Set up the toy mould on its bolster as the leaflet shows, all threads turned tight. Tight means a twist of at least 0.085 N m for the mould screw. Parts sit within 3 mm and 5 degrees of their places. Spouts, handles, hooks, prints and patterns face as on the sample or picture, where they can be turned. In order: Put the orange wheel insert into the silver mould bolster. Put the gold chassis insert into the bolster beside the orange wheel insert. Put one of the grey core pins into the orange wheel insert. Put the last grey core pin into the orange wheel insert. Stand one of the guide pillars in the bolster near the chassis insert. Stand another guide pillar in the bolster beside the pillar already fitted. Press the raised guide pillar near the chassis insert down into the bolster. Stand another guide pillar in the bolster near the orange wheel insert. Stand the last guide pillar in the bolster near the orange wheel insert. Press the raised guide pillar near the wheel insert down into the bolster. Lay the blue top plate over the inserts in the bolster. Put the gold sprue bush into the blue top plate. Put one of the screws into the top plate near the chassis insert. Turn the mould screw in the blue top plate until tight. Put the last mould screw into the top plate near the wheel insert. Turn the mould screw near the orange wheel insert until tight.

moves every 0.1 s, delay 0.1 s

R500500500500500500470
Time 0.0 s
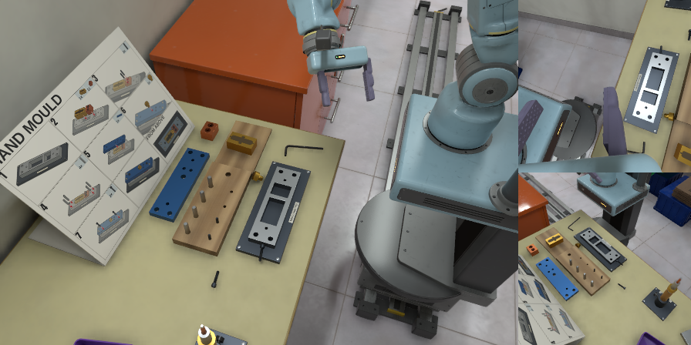C551 R530631395513562422401501485072e588550439

R495504503500501500500
R486510508501503500500
R475519515501505500500
R466526520502507500500
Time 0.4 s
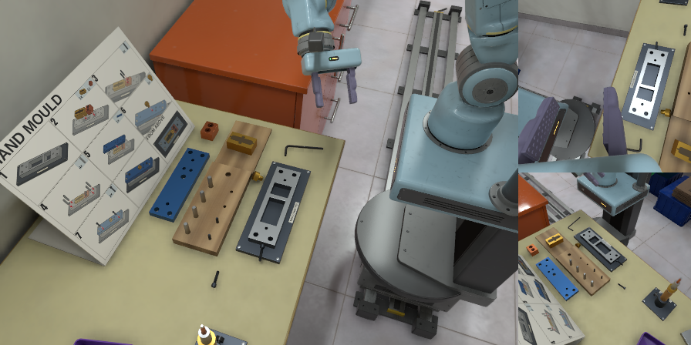C551 R524635398510562422401501489042e582552441

R461530523502508500500
R459531524502509500500
R460530525503509500500
R460531525503509500500
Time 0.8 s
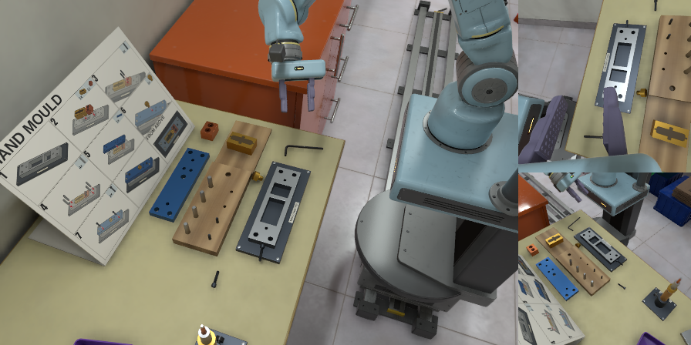C551 R508648408501565424400502501042e567560446

R459531525502509501500
R460531524502509501500
R460531524503509500500
R460530524503508500500
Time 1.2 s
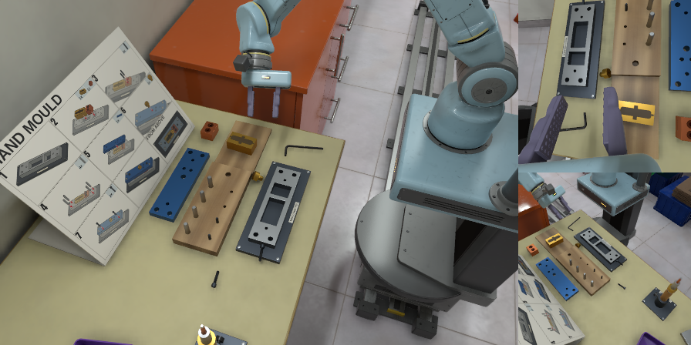C551 R490662419491568427401502514042e554572450

R460530524502508500500
R459531525502509501500
R459531524502509501500
R460530524502509500500
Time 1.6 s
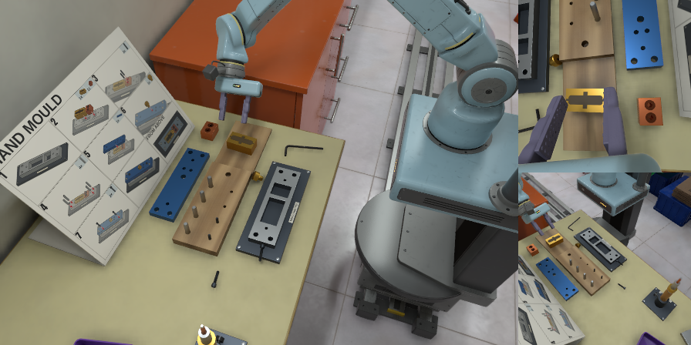C551 R473675430482570431403501526042e542586454

R465526521502508500500
R473520516502506501500
R484511509502504501500
R493505504
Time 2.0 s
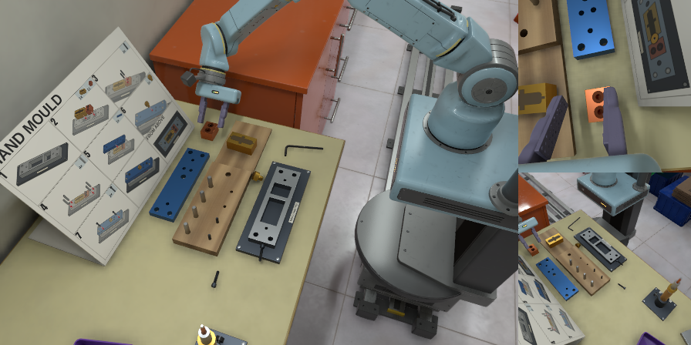C551 R461684437476572435406500534042e535597456

hold
hold
R501503501499500500500
R501507502498500500500
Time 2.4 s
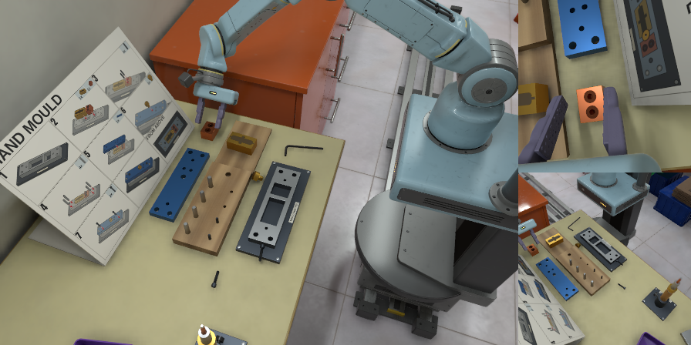C551 R461685438475571434406500535042e535598456

R502510502
R502509500
R502507500
R502505500
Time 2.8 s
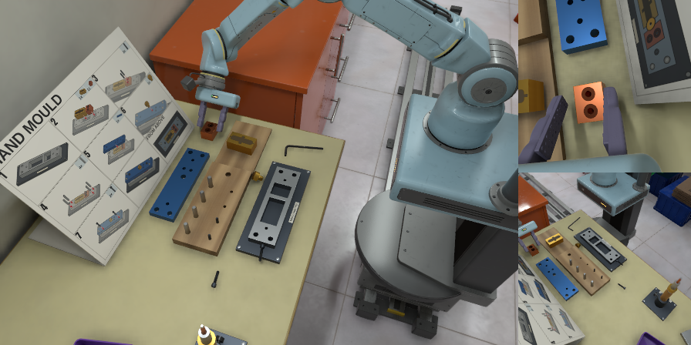C551 R461689438475571434406500535042e534600457

hold
hold
R500500500500500500460
R500500500500500500460
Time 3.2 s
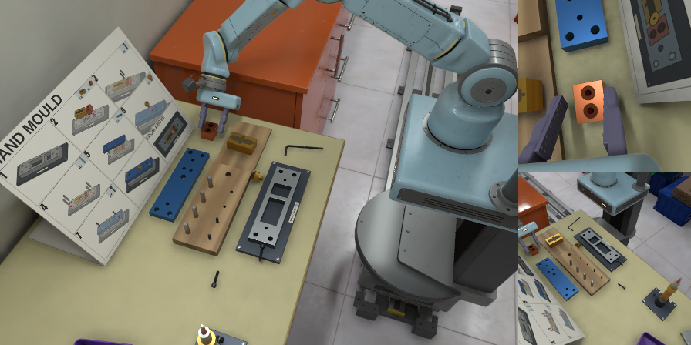C551 R462689438475571434406500535041e534600457

R500500500500500500460
hold
hold
hold
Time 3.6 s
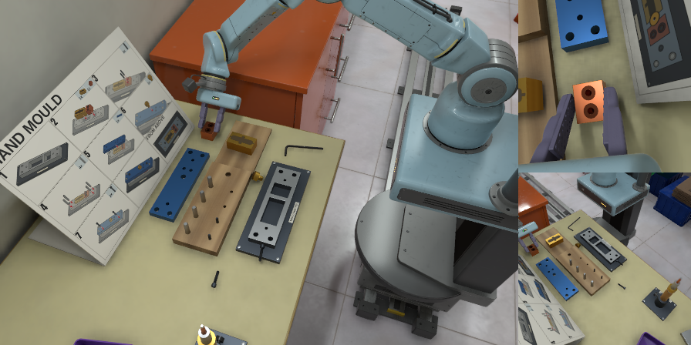C551 R462689438475571434406500535031e534600457

hold
hold
R500497500
R500494500
R500490500
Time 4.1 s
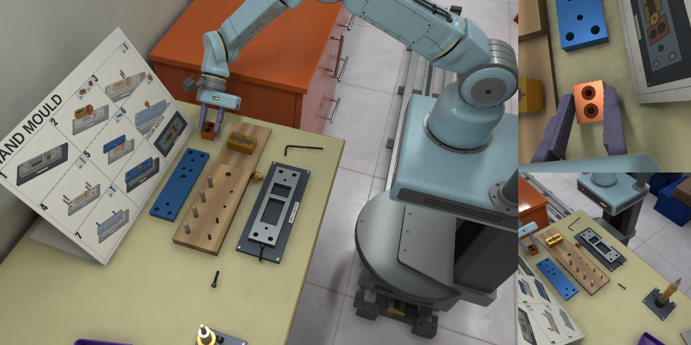C551 R462689438475571434406500535031e535599457

R500489499
R504489496500504500500
R509491491500509499500
R514488485500514500500
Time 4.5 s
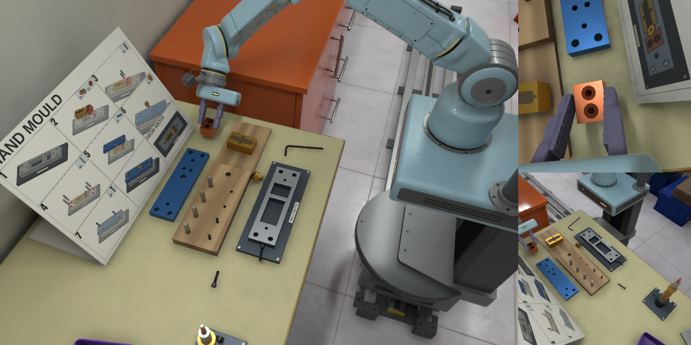C551 R463684437473571435408500539031e537593455

R517486481500517500500
R520485480500519500500
R520487480500519499500
R520490481500519499500
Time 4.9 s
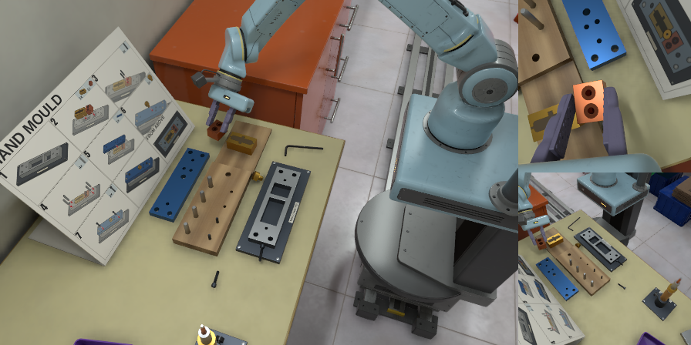C551 R470679429457571444421500561031e546580449

R519492481500518500500
R519495482500517500500e514482474
R518497483500517499500e512484460
R517497483500517499500e513487451
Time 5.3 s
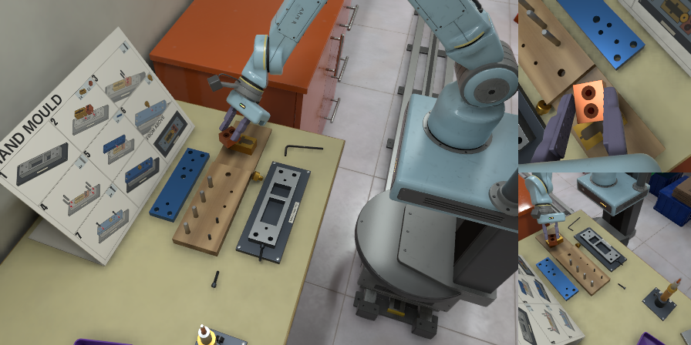C551 R478676421444571457439501580031e552571438

R518496483500518500500e515489452
R518496482500518501500
R519496482500519500500
R520496481500520500500
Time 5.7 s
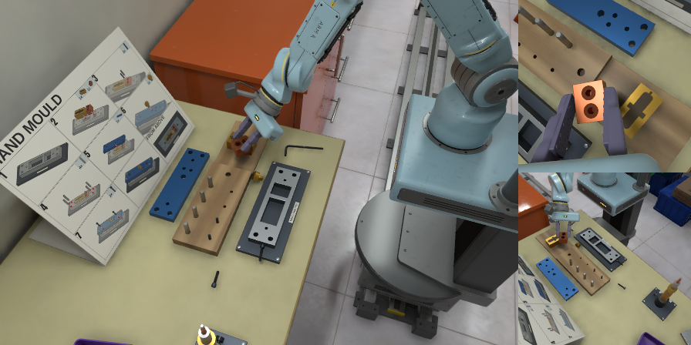C551 R486675413435571473462501593031e559567418

R522495481500520500500
R520497483500518500500
R516499486500515500500e522503453
R512501489501512500500e522509450
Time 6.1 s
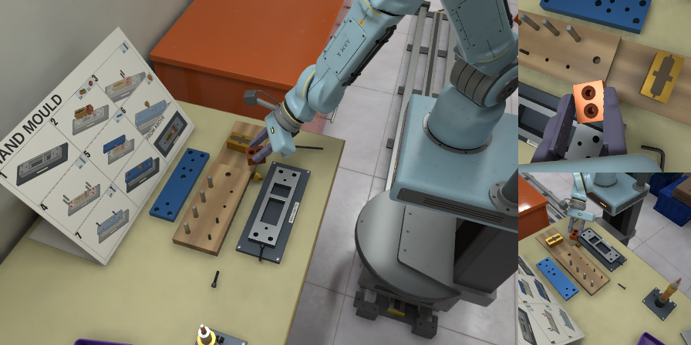C551 R495674406430571492489501599031e570566398

R511501489500511500500e524513449
R512502489500512500500e527517447
R514503487500514500500e530522446
R516505485501515500500e534525446
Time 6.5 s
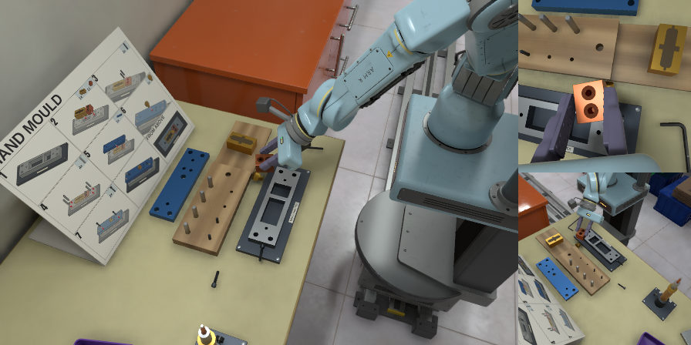C551 R500674401430572504506501600031e581573376

R518506484501516500500e537528449
R519507484500516501500e536528456
R515508487500513501500e526523469
R509509492500508500500
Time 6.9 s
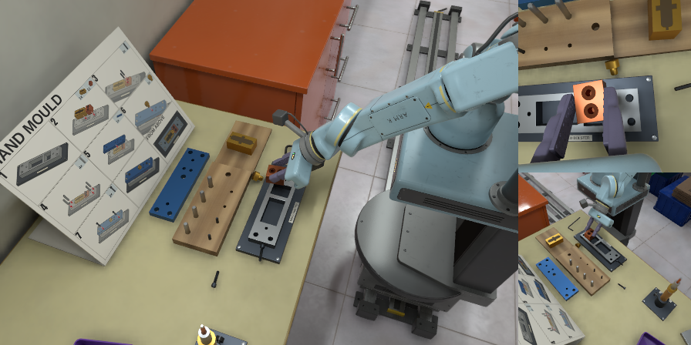C551 R508677394433571520529501596031e595583358

R503508497500504500500
R501505499
R500503500
hold
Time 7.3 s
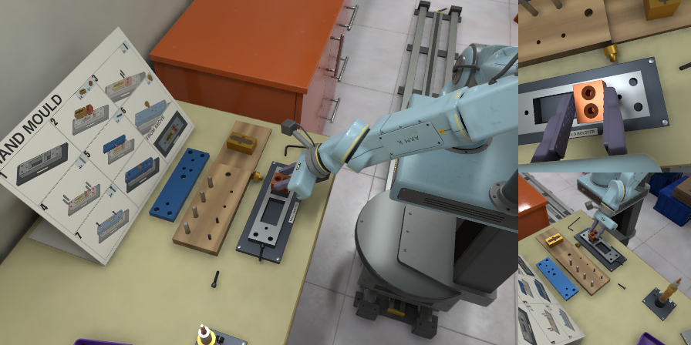C551 R510680393434571524534501594031e596586355

hold
R500499500
hold
R500501500
R500503499500499501500e503510493
R500504499
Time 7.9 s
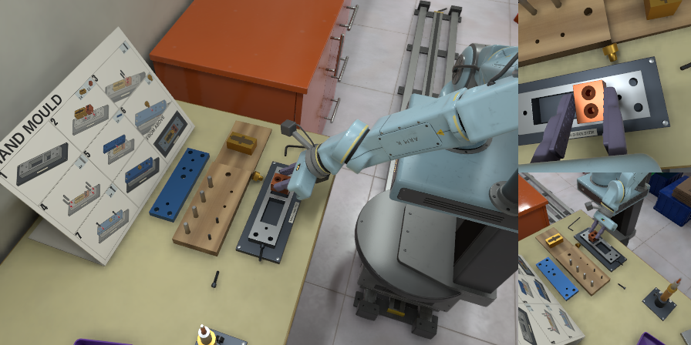C551 R509681393434571523534501594031e596588354

R500504499501500501500
R500505500
R500505499e501509494
R500505500e501508494
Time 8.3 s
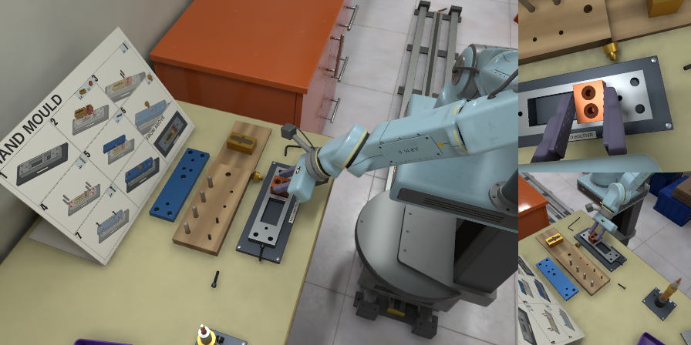C551 R509683392433570524534500594031e596592351

R500505500e500508495
R500504500e500507495
R500504500e500508495
R500504500e500508496
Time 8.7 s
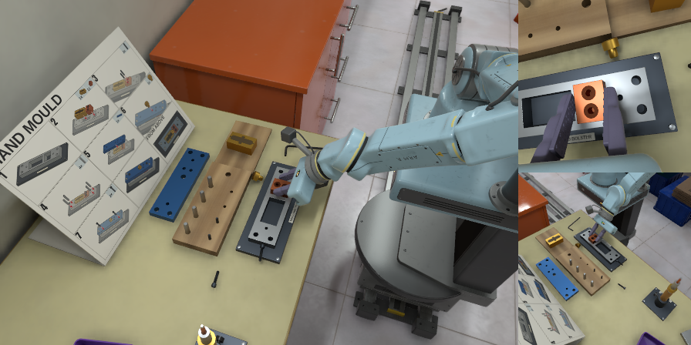C551 R509685392433570524533500594031e596595349

R500504500e501507496
R500503500
R500501500
hold
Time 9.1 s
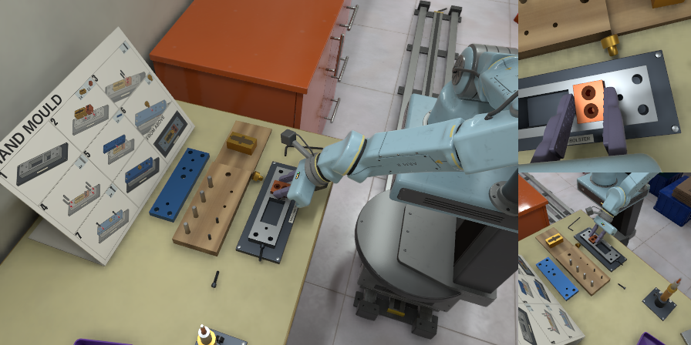C551 R509687392433570523533500594031e597597348

hold
R500500500500500500510
R500499501500500500507
R501498501e503502498
R501498502e503503498
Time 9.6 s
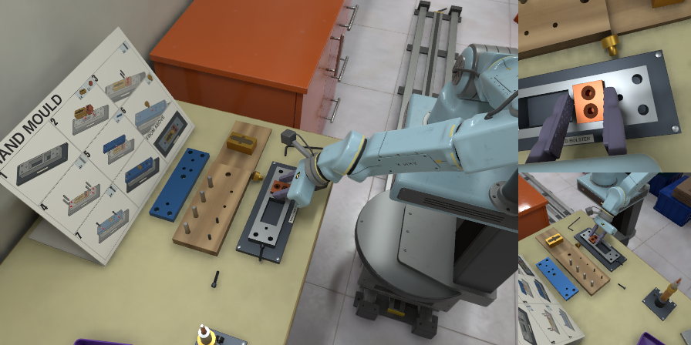C551 R509686392433570523534501594038e597597348

Re502502499
hold
hold
hold
